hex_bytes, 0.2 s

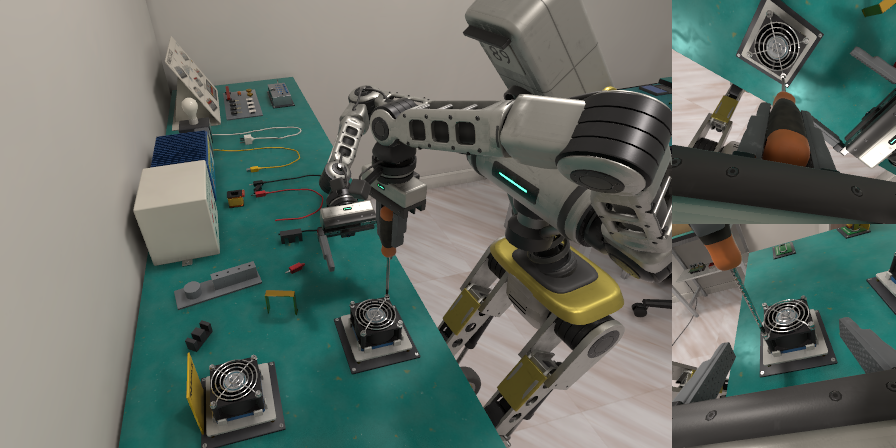R 29 569 654, 23 38 -90, -97 0 -25, 110. L 80 468 601, 0 100 0, -56 0 83, 29. Base. Camera 694, -2 59 81, 100 3 0

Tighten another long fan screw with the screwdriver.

80080080080080080000080F8027F97FF7F22BDFF4800800800
